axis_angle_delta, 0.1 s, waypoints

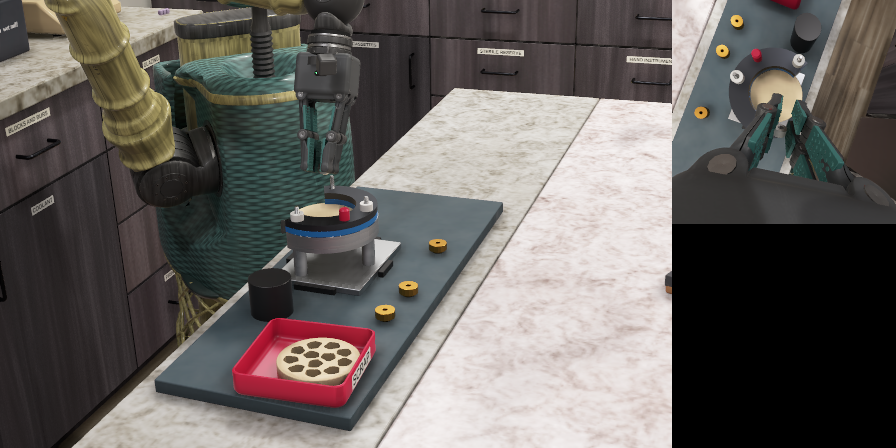R 702 -102 1180, 32 -25 -91, -61 -79 0, 15. Camera 2058 -535 1700, -87 29 -40, 34 94 -5

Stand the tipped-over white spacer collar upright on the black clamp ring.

position: -0.5 0.3 0.6; rotation: -0.53 -0.74 0.42 14.4; gripper: 0.0
